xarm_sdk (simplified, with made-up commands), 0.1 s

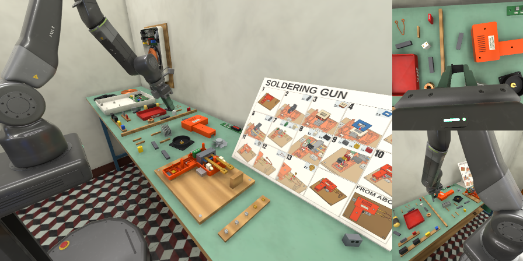R 578 61 104, 38 2 -93, 6 -100 0, 27. Base. Camera 191 -701 402, 51 72 -47, 80 -60 -5
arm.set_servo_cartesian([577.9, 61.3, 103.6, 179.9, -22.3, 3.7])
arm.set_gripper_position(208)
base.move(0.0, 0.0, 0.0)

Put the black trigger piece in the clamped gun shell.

arm.set_servo_cartesian([553.7, -1.8, 103.8, 179.9, -22.2, 3.2])
arm.set_gripper_position(0)
